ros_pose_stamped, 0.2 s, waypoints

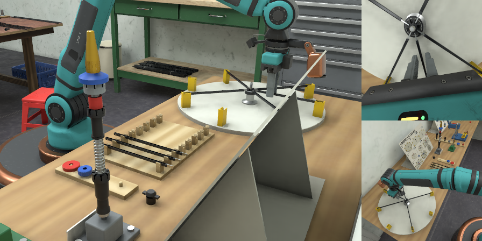R 763 305 51, 0 0 -100, -29 96 0, 18. Camera 1351 -613 403, -67 63 -39, 68 73 2
pose: {position: {x: 0.7634, y: 0.3054, z: 0.0513}, orientation: {x: -0.144, y: 0.990, z: -0.002, w: 0.001}}
gripper: {position: 0.0180}

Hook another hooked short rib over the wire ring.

pose: {position: {x: 0.7631, y: 0.3025, z: 0.0716}, orientation: {x: -0.144, y: 0.990, z: -0.002, w: 0.001}}
